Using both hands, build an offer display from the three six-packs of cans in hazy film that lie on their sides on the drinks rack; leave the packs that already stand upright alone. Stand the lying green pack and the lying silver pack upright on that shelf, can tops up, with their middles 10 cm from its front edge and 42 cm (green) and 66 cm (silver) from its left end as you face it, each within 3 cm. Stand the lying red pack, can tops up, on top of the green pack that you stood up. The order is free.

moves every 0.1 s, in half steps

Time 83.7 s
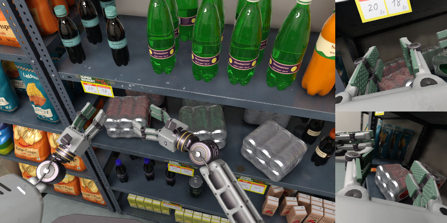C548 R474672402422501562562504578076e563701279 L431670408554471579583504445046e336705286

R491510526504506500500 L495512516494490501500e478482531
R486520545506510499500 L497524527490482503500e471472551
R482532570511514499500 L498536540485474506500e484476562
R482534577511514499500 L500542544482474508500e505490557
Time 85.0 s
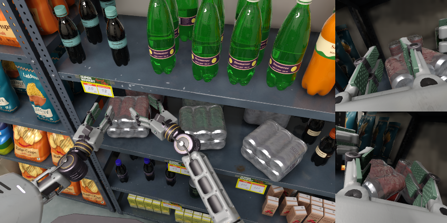C548 R468684427432494573573494568076e546707293 L432684422530491595596502470046e338701304

R501494497 L500494496
L500492496
R501494497
hold
hold
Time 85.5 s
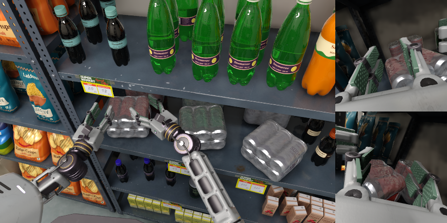C548 R468683427432494573573494568076e546707293 L432684422530491595595502470046e337701304

R501504502501506502500 L500504504
R503510505501512502500 L501510511500502500500
R501514506500514500500 L502512512
R503516505500512500500 L500518512500502500500
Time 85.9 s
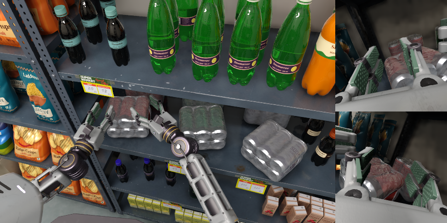C548 R469686428438494578578494562076e544708291 L432686424531491595595502470046e338702305

R507540505e475514489 L496538509
R510556501e472516484 L492552502
R507542487e489510481 L495534487
R504540475e509504474 L495528475497500502497
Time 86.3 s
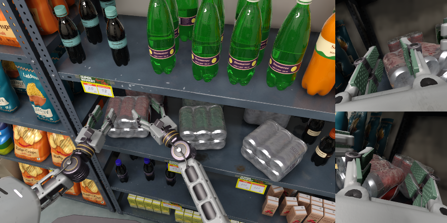C548 R470689428440490579580497560076e539711289 L431691425531488594595501469046e341704302

R501536465e521502468 L496524465
R500530463499500489500e524500466 L494520464
R500528475e519500478 L495520475
R500528488e513498490 L496518489
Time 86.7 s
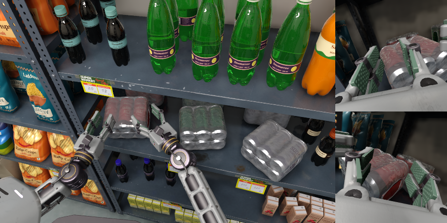C548 R469690421440490580580498560076e541711283 L432691418531488594595501468044e339704297

Re510498497
hold
R501526497
R501526493 L496518493
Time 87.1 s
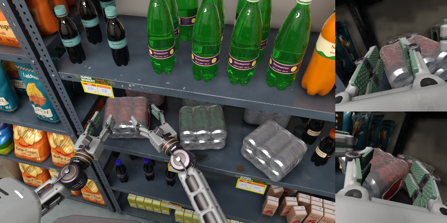C548 R469690421440490580580497560076e542711283 L431691418531489594595501468044e339704297

R500528484 L496520484
R499530473 L494524473
R495530464497496490500 L495526464
R494528462497492490500 L496526461494498506500
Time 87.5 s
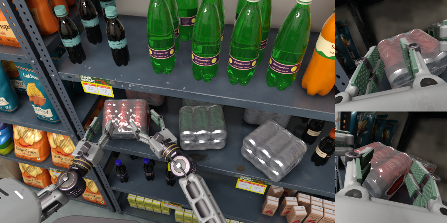C548 R469692415439491579579497561076e543712279 L431693411532489594595501468044e337704293

R493526463497490490500 L496524461492498507500
R491524464493490492500 L495522464490500506500
R490522466487492493500 L496522468487502505500
R486518476484494495500 L492516486487506505500
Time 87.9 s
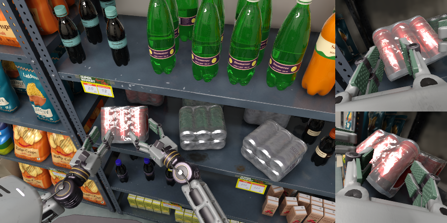C548 R467697407434499575575500566076e548710274 L431697403534496594594500466044e333702288

R485510486481500499500 L490510503487512505500
R486504496484506500500 L487506517487516505500
R490500499488510500500e447522484 L488502523489518504500
R497500502488512502500e444520486 L493500520489514504500
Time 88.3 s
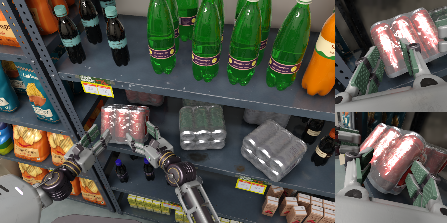C548 R465699407438507578578508562076e541713271 L429698407545506589589498455044e324693294

R499502503484508504500 L497498515488508502500
R500502504480504505500 L499498510488504502500
R502504503475502505500 L499500507487500505500
R505502504477502504500 L500502504487500505500
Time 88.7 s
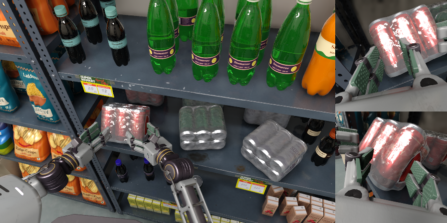C548 R465700408440518578580521557076e531716270 L429697409547516587588495453044e319686302

R504502502481500504500 L502502503487500505500
R502506499488500502500 L502508503489498504500
R500510496492500502500 L501512502489498504500
R498514492494500501500 L501520497
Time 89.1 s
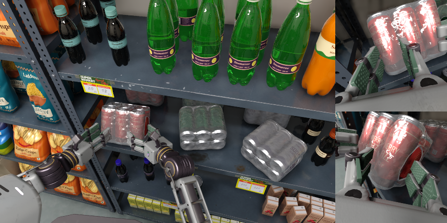C548 R465702408439524576579528555076e529717271 L428699409547525585588493453043e317681306

R497518490494500501500 L502520495498500501500
R498520488492500502500 L502522492
R499520487492500502500 L501518493
R500516488 L501514490
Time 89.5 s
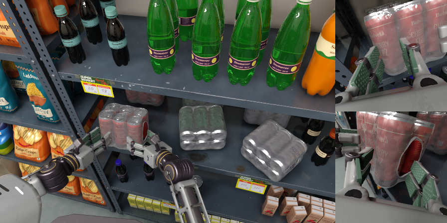C548 R464707405439527575579531553077e528717269 L428704408547525585588493453044e317683305

R500510491498500501500 L500510488
R498504488 L498504485
R497498483 L496498481
R495490475 L495492475
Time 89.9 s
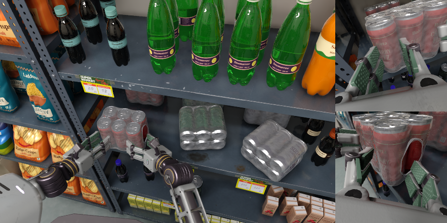C548 R464708402439527574579532553076e528717266 L427705405547525585588493453044e316683302

R493484467 L494484469
R490482458 L492482457
R490478453 L490480453
R492482461 L492482461
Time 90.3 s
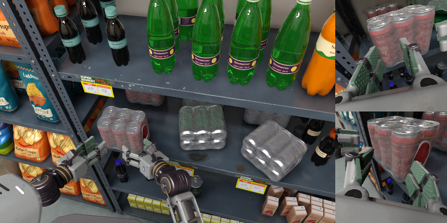C548 R462704393439527574579532553076e527717259 L425702396547525585588493453044e312678298

R495488475 L497486474
R498494488 L499494487
R500496496
L502496499
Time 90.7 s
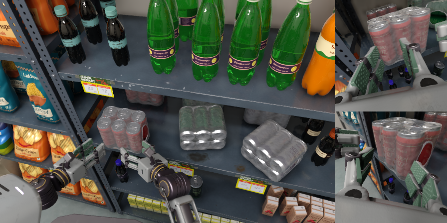C548 R461704391439527574579532553076e526717256 L425701393547525585588493453044e310676296

L502496499
R505496497 L503496498
R519490494504502500500 L519490496495496503500
R539484492508504502500 L536482495491494508500
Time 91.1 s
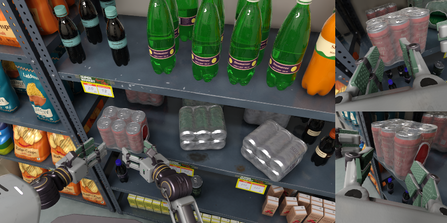C548 R464702391440525576579531553076e527717255 L428700393545528585589493455044e312678298

R557478491513504502500 L556476494490492510500
R570474490514504501500 L568472494491488512500
R574470493514504501500 L576470492495486512500e588568563
R574468493513504499500 L576470492500486512500e592548577
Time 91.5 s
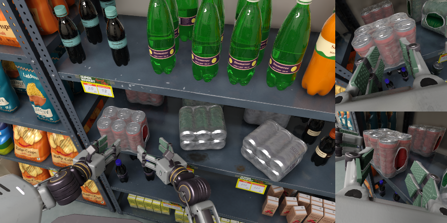C548 R479697389442517580581526553076e539713250 L443695392534536587593499464044e326690310

R576466496515506498494 L577468493502486512500e596528588
R580464499514506497500 L580466496509484511500e604512595
R584462503516506496488 L587464495512482509500e612500597
R586462506516508496500e551470489 L589466498515484506500e614492585
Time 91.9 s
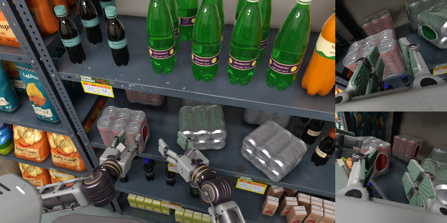C548 R497689389446509584584518552064e553706246 L461687391520532593597509476044e350694330

R587464511515510494495 L590466500520486503500e613500558
R589468516516510491500 L593472505521492497500
R594472520517512490495 L597478514523498492500
R595480526517514493500 L598488523524502489500
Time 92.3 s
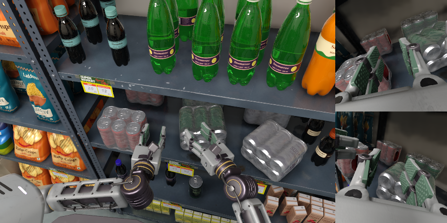C548 R518683394454502589588506546053e563699245 L483682394515515598598509484044e374694339

R593488535517514493500 L596494531525508488500
R586496539515514494500 L586502534523514487500
R576502537513514495500 L573508535521514488500
R559504531511510496500 L558508529517514490500
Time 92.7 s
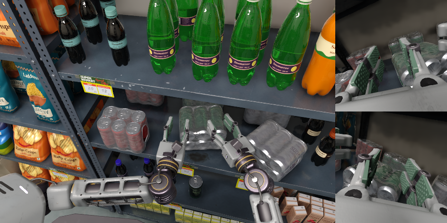C548 R537683402462494592593498538053e560702248 L502683402523496597597504478044e388693342

R541506523508508498500 L540506521512512493500
R523504512 L521504513
R506498503 L505502504501504497500
hold
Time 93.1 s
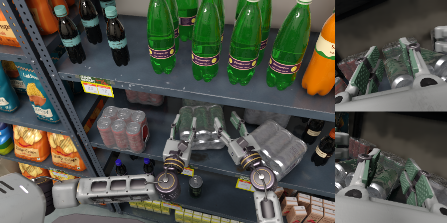C548 R542684405465492593594497535053e556705251 L507684404527491596596502473044e391692342

hold
hold
hold
R497498499
L496498500
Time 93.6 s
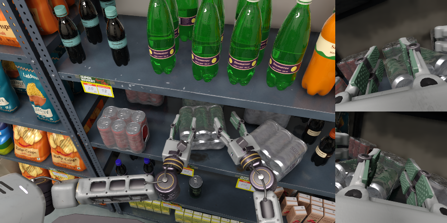C548 R542684405465492593594497535053e556705251 L506684404527492596596502473044e391692342

R496496498
R496496498
hold
hold
R498504501500504500500 L497504502
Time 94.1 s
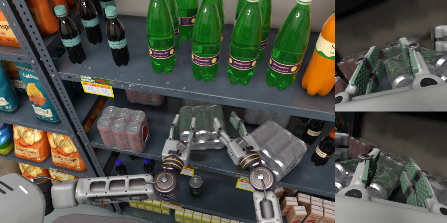C548 R542685405465492593594497535053e556705251 L506685404527492596596502473044e390692342

R498510505500506500500 L497512506
R497514506500506500500 L498514508
R498516505500506500500 L499516507
R504534502 L497538506
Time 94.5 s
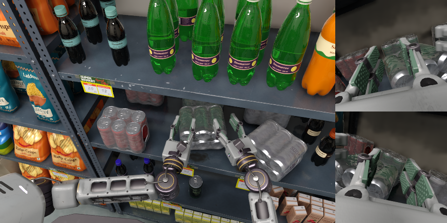C548 R542689407469492595595497530053e554706252 L506689407527492596596502473044e390692342

R505548497500502500500 L492554502
R504538486500502500497 L492538491
R502536476 L494536478e497508495
R504532466 L496532468
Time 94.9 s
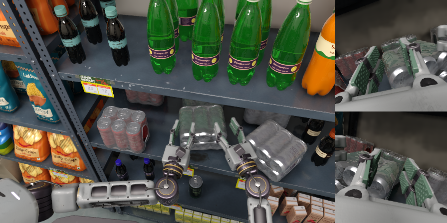C548 R542690403471488595596499530050e546710251 L506691403527488596596499473044e391693341

R503530464 L495528464
R502528476 L495528475
R501526490
hold
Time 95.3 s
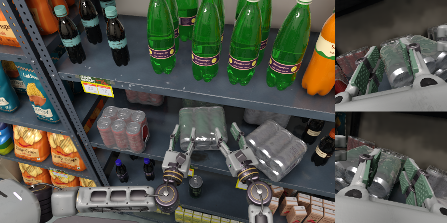C548 R542691399471488595596500530050e544710245 L506692399527488595596500473044e391695340

hold
R502524495 L495526496
R502526487 L497528486
R500526475 L497530474
R499528466493500492500 L497530467
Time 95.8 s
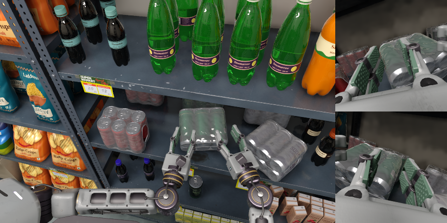C548 R542692395470488595595499530050e543710242 L506692396527488595596500473044e390696339

R498528464 L497530463
R497526463492500493500 L497528463492498507500
R496524465488500495500 L497526463488498507500
R494524469484500495500 L496524468485498506500
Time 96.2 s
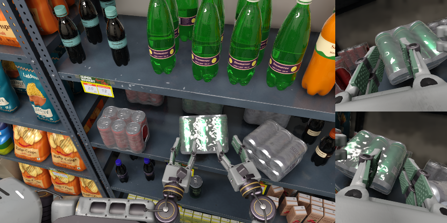C548 R542696387470493595595500530050e542707233 L506696387527492596596500473044e390699335

R492512482481500495500e562456472 L494514481484500504500
R487504493480500497500e570456490 L489506493486500503500
R483498510484498500500e553474512 L483500507487498501500
R478498522488496500500e539490528 L479498519487498501500
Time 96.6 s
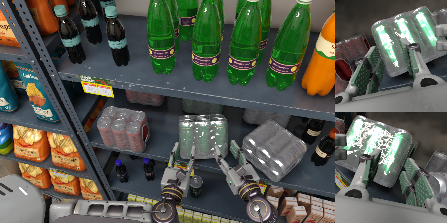C548 R540699386469507595595503531050e555699230 L504699385527503596596499473044e389700334

R474496531488494500500e534496540 L475496528489500501500
R473500534486494499500e524504546 L474498531493500499500
R473496534484496500500e510512550 L474496531493500499500
R474498531485498502500 L474498531491500500500
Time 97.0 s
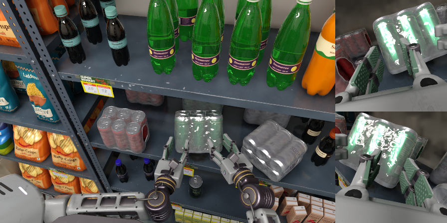C548 R535699393466517592594506534049e560700240 L499699392526511596596497474044e383699335

R473496529488500502500 L474496531491504500500
R473500525489504501500 L475496533491508500500
R471504521494506501500 L474498535493514499500
R473498518499508503500 L477498536496518500500
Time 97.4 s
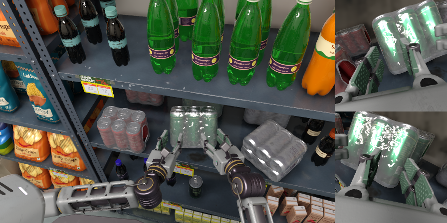C548 R530699399468524592595509531050e554706247 L494699400532517593595496468044e375696338

R475498512500510504500 L479498537494520501500
R476498511502510503500 L483496535491520500500
R481502506499508503500 L486502528491516500500
R483508503498506504500 L490508519492514502500
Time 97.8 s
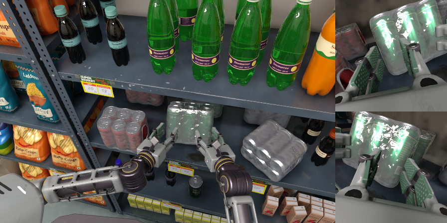C548 R525699401475524594597512523050e543711250 L490699407545522586589494455044e365691341

R488514500496502505500 L493514508494508501500
R494520497493500504500 L494520501
R497522495492500502500 L497522495
R496520493494500501500 L498520492
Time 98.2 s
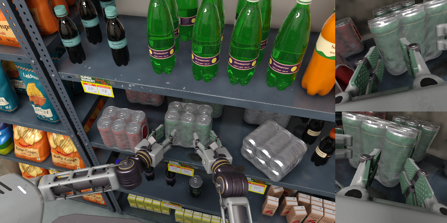C548 R524704401475528593597515521050e540713250 L489704408548525584587493452044e363690341

R497514490 L499512489
R495512487498500501500 L498510488
R496504484 L496504484
R495496482 L494500481
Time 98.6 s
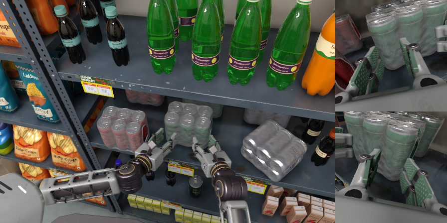C548 R523707399475530592596516521050e539712247 L489707406548525584588493452044e362692339

R492492474 L492494474
R490488466 L490488466
R488482459 L488482459
R486478455 L486478455
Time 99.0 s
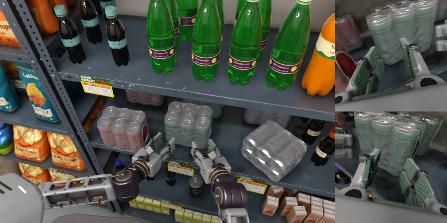C548 R521705392475530592597516521050e537711240 L487705399548525584587493452044e360693337

R488480463e502490471 L488480463
R491486475e504492482 L492486474
R496492489e501498493 L496494489
R498496497 L498496497
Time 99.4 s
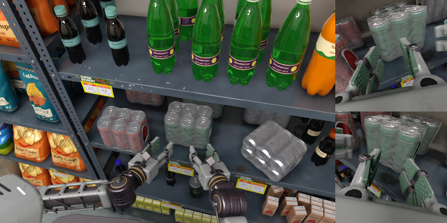C548 R520702386475530592597516521050e537709235 L485702393548525584587493452044e358693336

hold
hold
hold
hold
R511490499493502499500 L514488497498504501500
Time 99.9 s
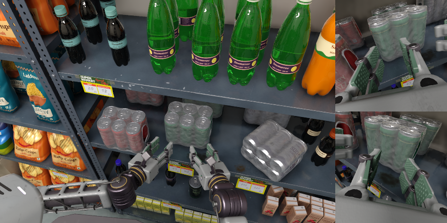C548 R520702386475530592597516521050e537709235 L485702393548525584587493452044e358693336

R525480500486504499500 L534478495498508504500
R540468502481504499500 L553470493498514504500
R557460502478508498500 L570470490499518503500
R571452496481510499500 L583470488501522502500
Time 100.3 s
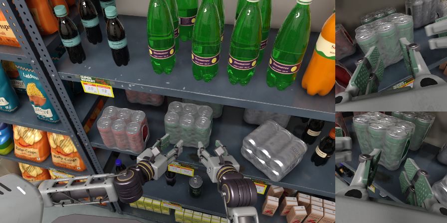C548 R529697387479542588597518514050e541711242 L497697392555528579583495444044e365691341

R580450487487510501504 L589474487502524499500
R582450479495510503500 L593474486502526499500
R581452473505510504506 L593476489500524500500
R581458468511510503500 L592474492499524498500
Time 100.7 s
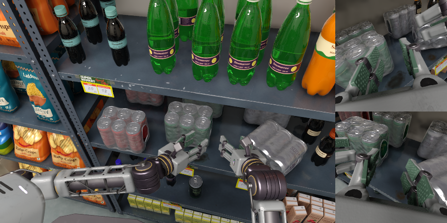C548 R547686382485546588598521506059e548708244 L518692390568527568571495430044e379686347

R581462464514510501503 L591474494498522497500
R582468463518512499500 L591474502496522498500
R585476463520512498504 L592474508495522498500
R587488467520514495500 L590476513496522498500
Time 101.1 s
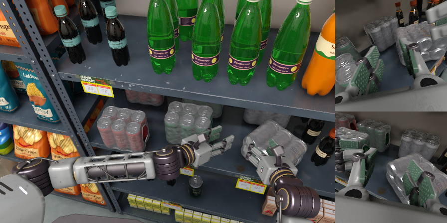C548 R566680374492534594598520501066e545707235 L539687390579527555559492419044e393678353

R588500473520516495500 L589482516499522498500
R579512485519518496500 L581490521502522499500
R568524494516520496500 L570492522503522498500
R547524501511518499500 L551496517503518498500
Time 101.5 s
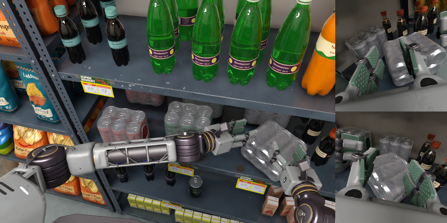C548 R584683371505521598598518491066e538708232 L558685395587526541544492411044e408667356

R528520505506512499500 L534498511503512498500
R513510502503506498500 L515498506502506499500
L503498501
R497496499
